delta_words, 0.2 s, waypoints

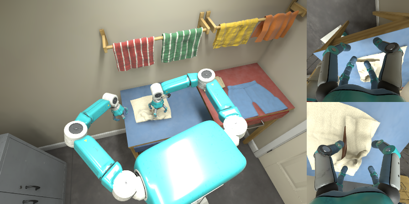R -14 979 591, 1 100 -1, -29 0 -96, 85, tips 0 -49 123, 49 0 123, 0 49 123, -49 0 123. L -261 988 548, 13 99 1, -66 8 75, 52, tips 0 53 123, 31 0 123, 0 -12 123, -32 0 123. Base. Camera 1868, -4 83 56, 100 5 0

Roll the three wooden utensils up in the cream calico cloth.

R right 12 away 12 ccw 5 close 1t500500500i500500500m500500500r500500500 L right 11 up 1 away 9 cw 5 tipleft 6 close 1t500499500i500500500m500500500r500500500
